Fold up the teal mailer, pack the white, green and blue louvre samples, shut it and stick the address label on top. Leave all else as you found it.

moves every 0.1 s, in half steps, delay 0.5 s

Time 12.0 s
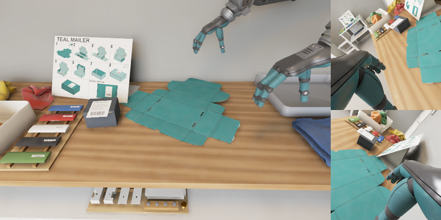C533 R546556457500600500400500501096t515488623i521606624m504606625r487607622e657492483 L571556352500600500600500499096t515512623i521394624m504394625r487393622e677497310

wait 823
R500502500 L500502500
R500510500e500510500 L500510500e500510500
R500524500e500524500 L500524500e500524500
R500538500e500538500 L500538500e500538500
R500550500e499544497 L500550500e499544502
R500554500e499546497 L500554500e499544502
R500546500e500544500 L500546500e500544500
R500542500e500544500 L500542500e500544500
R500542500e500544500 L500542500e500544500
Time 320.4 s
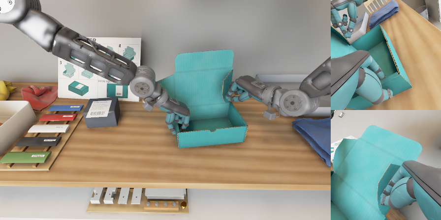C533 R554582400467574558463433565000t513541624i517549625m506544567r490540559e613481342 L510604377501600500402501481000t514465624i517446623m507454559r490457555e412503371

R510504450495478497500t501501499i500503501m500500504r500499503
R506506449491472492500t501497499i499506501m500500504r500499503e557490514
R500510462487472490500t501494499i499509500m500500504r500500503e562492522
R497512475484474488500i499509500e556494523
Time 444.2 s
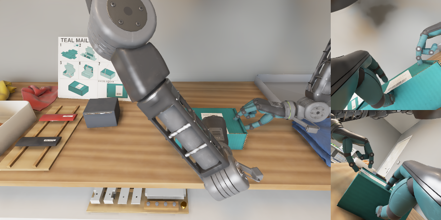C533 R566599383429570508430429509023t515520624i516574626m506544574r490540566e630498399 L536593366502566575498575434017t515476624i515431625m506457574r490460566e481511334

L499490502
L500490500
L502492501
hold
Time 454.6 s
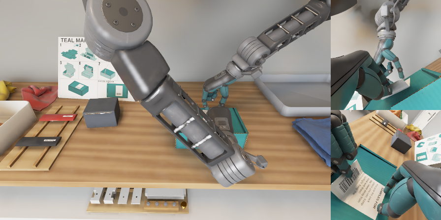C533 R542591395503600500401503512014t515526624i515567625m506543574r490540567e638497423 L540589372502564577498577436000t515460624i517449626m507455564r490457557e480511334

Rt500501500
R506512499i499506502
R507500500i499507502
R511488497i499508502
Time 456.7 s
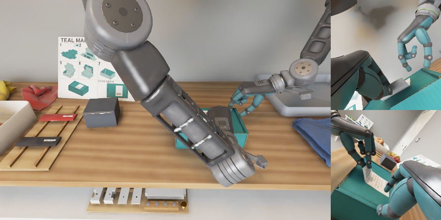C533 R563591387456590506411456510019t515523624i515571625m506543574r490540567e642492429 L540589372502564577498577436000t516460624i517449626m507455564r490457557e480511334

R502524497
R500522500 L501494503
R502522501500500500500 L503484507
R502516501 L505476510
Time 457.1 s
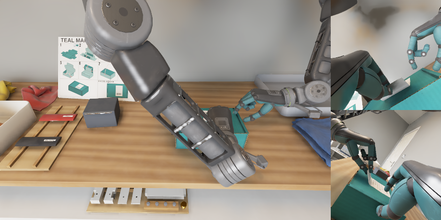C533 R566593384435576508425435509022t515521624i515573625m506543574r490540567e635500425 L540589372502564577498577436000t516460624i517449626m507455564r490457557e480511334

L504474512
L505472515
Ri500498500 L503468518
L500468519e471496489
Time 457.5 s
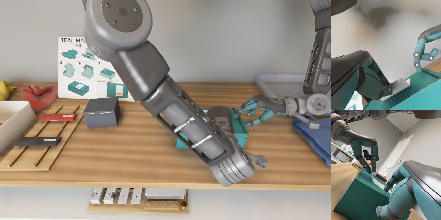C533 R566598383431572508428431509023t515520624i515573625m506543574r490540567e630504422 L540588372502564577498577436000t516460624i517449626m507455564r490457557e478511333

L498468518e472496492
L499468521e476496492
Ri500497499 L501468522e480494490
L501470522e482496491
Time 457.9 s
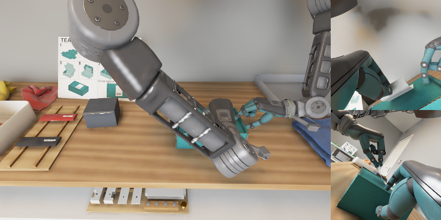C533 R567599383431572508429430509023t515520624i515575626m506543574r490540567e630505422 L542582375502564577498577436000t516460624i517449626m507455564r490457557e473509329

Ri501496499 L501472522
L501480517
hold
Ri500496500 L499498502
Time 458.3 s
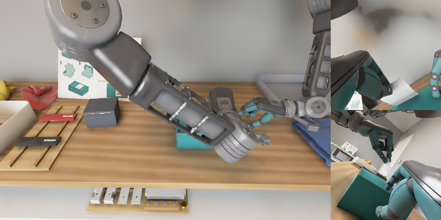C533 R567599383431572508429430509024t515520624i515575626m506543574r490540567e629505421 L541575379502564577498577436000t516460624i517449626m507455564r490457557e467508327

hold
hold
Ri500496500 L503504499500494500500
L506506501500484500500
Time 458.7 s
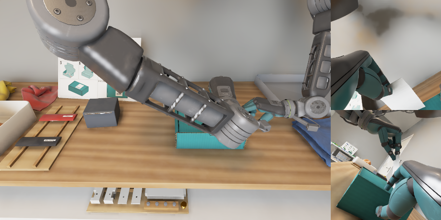C533 R567599383431572508429430509023t515520624i515574625m506543574r490540567e630505422 L542570383502564577498577436000t516460624i517449626m507455564r490457557e465507326

R502492501i500496500 L508510503500480500500
R501476503501498498500 L506512501500484500500
R496468507499498490500t500504500i501496500r500500499 L502518497500490500500
R489468514498500477500t500501500i500501500 L502524489
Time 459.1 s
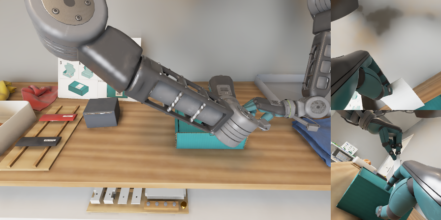C533 R567599383431572508429430509023t515520624i515574625m506543574r490540567e630505422 L541570383502564577498577436000t516460624i517449626m507455564r490457557e466507326

R482476517497500470500t500501500i500501500 L501528484
R479482518497500467500i499500500 L498528480
R478484517498500466500t500503500i500496500 L499528478
R479486518496500465500t500508498i501491498m500500498r500500498 L500528477
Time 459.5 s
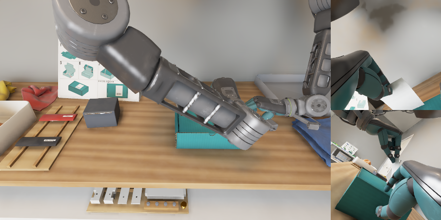C533 R567596383432573508428431508021t515520624i515570625m506543574r490540567e634501424 L542573383493564577506577437000t516460624i517449626m507455564r490457557e474508328

R479486518496500465500t500503499i500497499m500501500r500500501e522468507 L501530479
R478488520498500466500t499499500i499501500m500500501r500500501e519472495 L499532483
R478488520498500466500t500499501i500501501m500500501r500500501 L498532487
R481488516497500467500t500506500i501493499m500500498r500500498 L499532490
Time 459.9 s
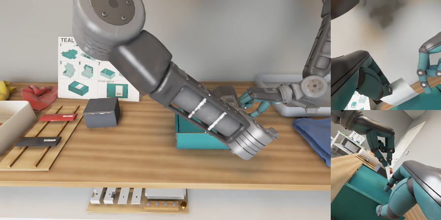C533 R564592387449586506414449509020t515522624i515570625m506543574r490540566e642492429 L542578379492564577506577437000t516460624i517449626m507455564r490457557e479509331

R479490515496500469500t500502500i500498500m500500499r500500499 L501524494
R476492516496500472500t500499500i499502500m500500501r500500501 L501512498
R473494514497500475500t500497501i499505501
R460500508498500480500r500500501e478536510 Lt501492498
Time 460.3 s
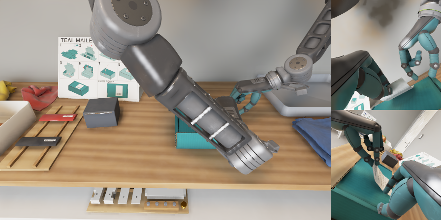C533 R560589391473596503404473510015t515525624i515567625m506544574r490540566e646485427 L542585375492564577506577437000t516460624i517449626m507455564r490457557e486510335

R441508504500498486500
R437512503
R448512501499500497500
R471506501
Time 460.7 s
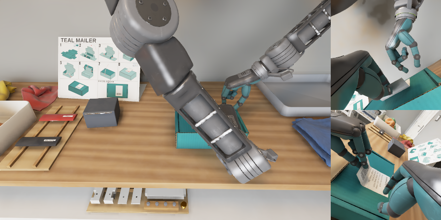C533 R556587394494600500401494511012t515527624i515566625m506543574r490540566e647484421 L542589374492564577506577437000t516460624i517449626m507455564r490457557e490510339

R488502500
hold
hold
R499510506
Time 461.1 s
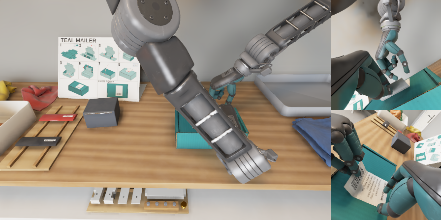C533 R545589395502600500401502510014t515526625i515567625m506544575r490540566e640494422 L542589374492564577506577436000t515460625i517449626m507455564r490457557e491510339

R497518512
R495520511
R497518505
R500516496
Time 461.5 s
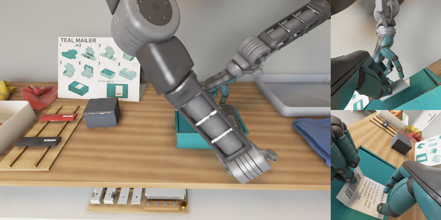C533 R542589395502600500401502511014t515526625i515567625m506544575r490540566e639495421 L542589374492564577506577436000t515460625i517449626m507455564r490457557e491510339

R505516489
R505516480i499505502
R505516473 Lt502493498i501506498
R507516469i499506502 Lt501498499i500502499
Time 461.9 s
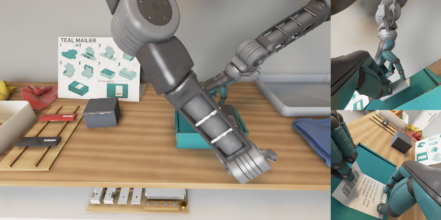C533 R541592397502600499401502511013t515526625i515565625m506544575r490540566e637497422 L542589374492564576506577436000t515460625i517449626m507455564r490457557e491510339

R508516472i500507502 Lt500501500i500499500
R508516479i500507502 Lt500504500i500497500
Ri500507502 Lt500505500i499495500
Ri500507501 Lt501514499i499486500m500501504r500502504
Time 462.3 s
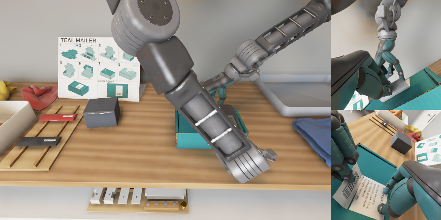C533 R541592395501600500401501511013t514526624i515564624m506544574r490540566e637497420 L542589375492564577506577436000t515460625i517449626m507455564r490457557e491510339

Ri500508501 Lt501514499i498488500m500500504r500501505
Lt502512499i499491500m500499504r500501505
R506516494 Lm500501505r500501505
Lr500501504
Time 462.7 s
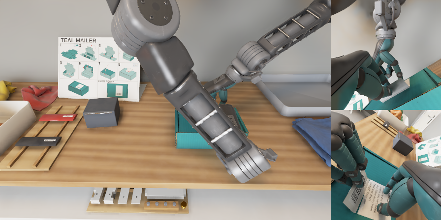C533 R541592392501600500401501511014t515526625i515565625m506544574r490540566e637497418 L542589375492564577506577436000t514463625i517447625m507455564r490457557e491510339

Lm500501504r500501503
Lt502500500
Lt502499500m500500502
Lt502498500
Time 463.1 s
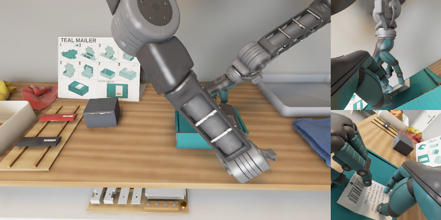C533 R541592391501600500401501511014t515526625i515567625m506544575r490540566e637497418 L542589375492564577506577437017t514477624i515435625m507455569r490459562e491510339

Lt502497500
Ri501507502 L500500496t502497500
Lt501497501
R505518496 L500498493t501497501
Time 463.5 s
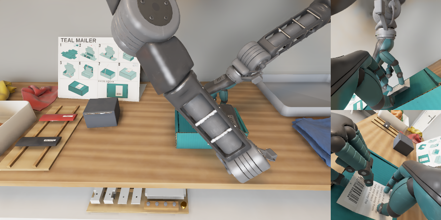C533 R541592391501600500401501511014t515526625i515568625m506544575r490540566e637497418 L542589375492564577506577437017t515478624i515434625m507456574r490460566e491510339

R505520496i500506502 L499496490
L500496486
L499496483
Rt500501499 Lt500499499
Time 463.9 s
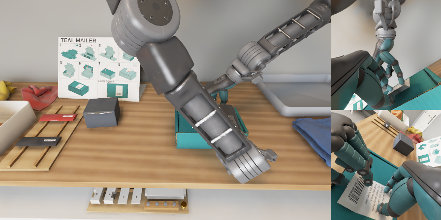C533 R541592391501600500401501511015t515526625i515568625m506544575r490540566e637497418 L542589374492564577506577436014t515474624i515434625m507457574r490460566e491510339

Ri500508501 Lt499499499
R508522498
Lt499500500
Rt500499501 L498500499
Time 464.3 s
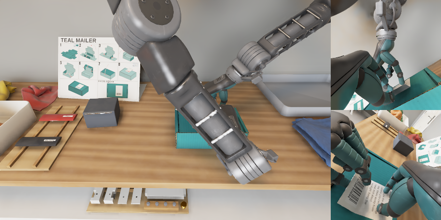C533 R540592391500600499401500511014t515526625i515566626m506544574r490540566e637497418 L542589373492564577506577437012t516473625i515434625m507457574r490460566e491510339

Ri500508502
L498500492
L499498483
L499496471500502500500
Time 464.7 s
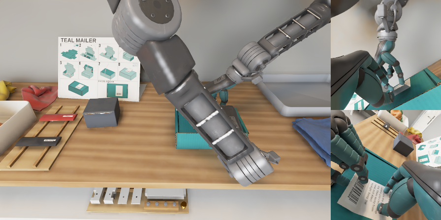C533 R540592391500600500401500511014t515527624i515567625m506544575r490540566e637497418 L542588372492564577506577436011t515472624i515434625m507457574r490460566e491509338

L499496460
L497500451496502500500
Rt500501499 L496510450488506500500
Ri500508501 L490522451479512499500
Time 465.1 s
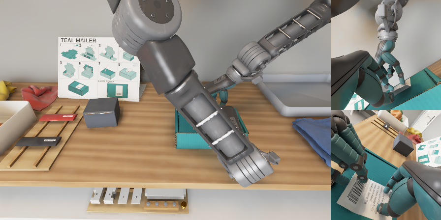C533 R540592391500600499401500511014t515526625i515567625m506544575r490540566e637497418 L542588370492564577506577436012t515472624i515434625m507457574r490460566e492509338

L489532460474516500500
L493536474469514500500
Rt500499501 L497534489468508499500e438498466
L500530500468504499500
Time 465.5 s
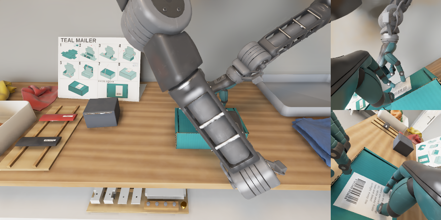C533 R541592391500600499401500511015t515526625i515568626m506544575r490540566e637497418 L542589361494567574505575434012t515472624i515434625m507457574r490460566e495507338

L499526506472502499500
Rt500504499i500499500m500500499 L499522509479500499500
Rt501509498i501493499m500500497r500500497 L499518513488500500500
Rt501510497i502491498 L500512512
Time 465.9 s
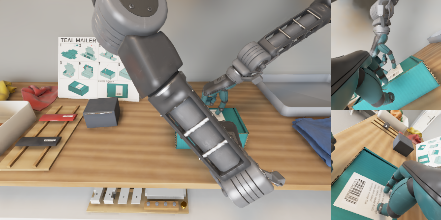C533 R540592391500600499401500511014t515526624i515568625m506544575r490540566e637497418 L541596355500581559499559419012t515472624i515434625m507457574r490460566e482507329

Rm500500497r500500497
Rt499493502i500503502m500500502r500500502 L502500501
Ri499505502
Ri499506502
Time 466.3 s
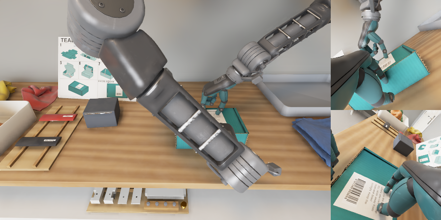C533 R540592391500600499401500511011t515529624i515567625m506544573r490540566e637497418 L541602357501589546498546411012t515472624i515434625m507457574r490460566e477506327

Rt499494501i499505502
R511520497t500493501i500505502
R511518490
R509518482t500495500i500506502
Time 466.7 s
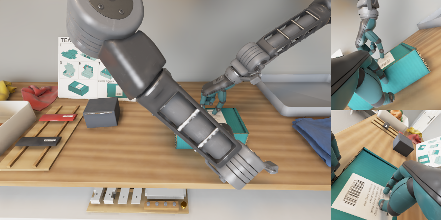C533 R540592391500600499401500511008t515531624i515565624m507543573r490540565e637497418 L541602358501589546498546411011t515472624i515435625m507457574r490460566e477506327

R508518472t500496500e493504477
R508518468t500498500i500506502e493502474
R507518469t500502500
R508518472t500503500 Li500498500
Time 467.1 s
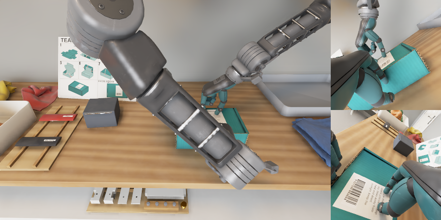C533 R540592391500600500401500511014t515526625i515566625m507544574r490540566e637497418 L541602358501589546498546411011t515472624i515435625m507457574r490460566e477506327

R507518466
R506518468
R507518469i501502500 Li499497501
R509518470i501501500
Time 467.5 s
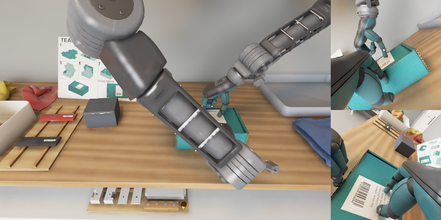C533 R540592387500600500401500511018t515523625i514569626m507544574r490540566e636497414 L541602358501589546498546411011t515472624i515435625m507457574r490460566e477506327

R507518469
R506518471i502499500 Li499497500
R506516471i502499500
R507516469i502499501
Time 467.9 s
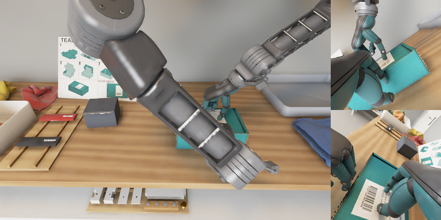C533 R540592382500600500401500511016t515526624i514570626m507544574r490540566e635497410 L541602358501589546498546411011t515472624i515435625m507457574r490460566e477506327

R507516469i502498501
R508516472
Ri501499500
R509516489i501499500
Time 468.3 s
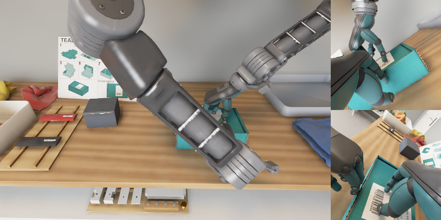C533 R540593377500600500401500511016t515526624i514570625m507544574r490540566e634497407 L541602358501589546498546411011t515472624i515435625m507457574r490460566e477506327

Ri501498500
R508516495
Li500496501
R512516500502500501500
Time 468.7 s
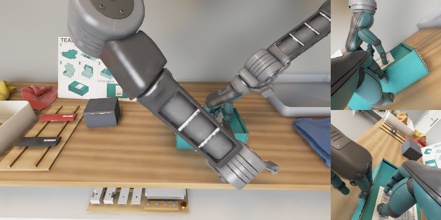C533 R540593373500600500401500511015t515526624i515568626m507544574r490540566e633497405 L541602358501589546498546411011t515472624i515435625m507457574r490460566e477506327

R517514503500500507500
R517514511500500507500
R514514518 Li499498500
R509512527502500501500
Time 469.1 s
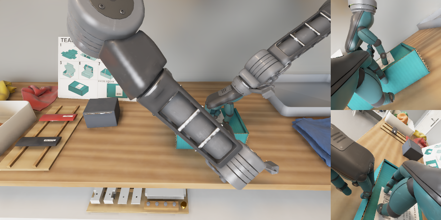C533 R540593372500600500401500511015t515526625i515568625m507544574r490540566e633497405 L541602358501589546498546411012t515472624i515435625m507457574r490460566e477506327

R507512535t497494502 Li499499500
R505512538t495493502 Li500502500
R503512540t494492502
R502512542t492491501i499500500
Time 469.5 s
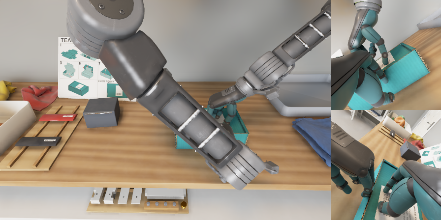C533 R542593373495600499401495511010t517531623i516567626m507544574r490540566e635496406 L541602358501589546498546411013t515472624i515432626m507457574r490460566e477506327

R504514543t491491501i499501500
R504514543t490491501
R504514543t490491501
R502514542t490491501
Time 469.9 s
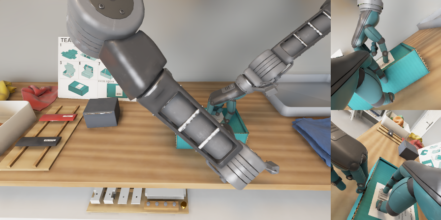C533 R542593377495600499401495511010t520530624i516567626m507544574r490540566e636495410 L541602357501589546498546411012t515472624i515433626m507457574r490460566e477506327

R504514543t489492501
R504514543e503500511
R503516544t489493500
R504516543t489494500
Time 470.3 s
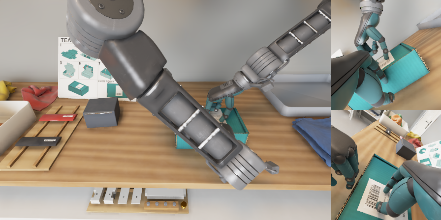C533 R542593383495600498401495512013t518527624i515568626m507544574r490540566e638495413 L541602357501589546498546411012t515472624i515434626m507457574r490460566e477506327

R505516545t489495500
R506516544t489496500
R502516542t489497500
R503516533
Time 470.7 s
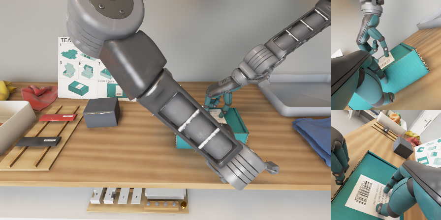C533 R542592388496600498401496512016t517524625i515568626m507544574r490540566e638495416 L541602357501589546498546411012t515472624i515434626m507457574r490460566e477506327

Rt489498499
Rt489499499
hold
R501512517t489499499 L500500500
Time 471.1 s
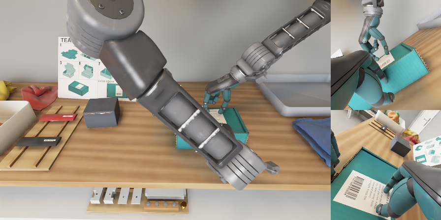C533 R543592394496600498401496512017t516523625i515568626m507544574r490540566e639495421 L541602357501589546498546411012t515472624i515434626m507457574r490460566e477506327

R502494515 L498492485
R505472510t492497500i500502500 L496480469t500502500i500498499
R522456490501504506500t502498501 L483460466504506500500
R546454475503508507500t508497501i500505500 L469446474508512498500t500505500i500496500
R559464469503512507500t509499500 L457442490510514499500
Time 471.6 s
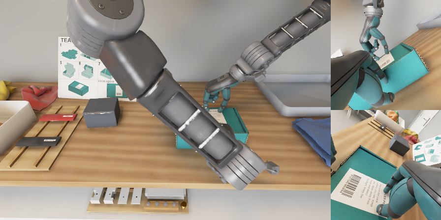C533 R543592395496600498401496512016t515524624i515568626m507544574r490540566e639495421 L541602357501589546498546411012t515472624i515434626m507457574r490460566e477506327

R564474469503514507500t506498500i500504500 L455442500512514500500t500506500i500495500
R567480468501512506500t503497500i500504500 L451444507510514499500t500504500
R565478467501512506500t501495500i500504500 L443450509506516499500t500505500i500495500
R562478468503514507500t500495500i500504500e513476520 L432456514499518502500i500496500e391466498
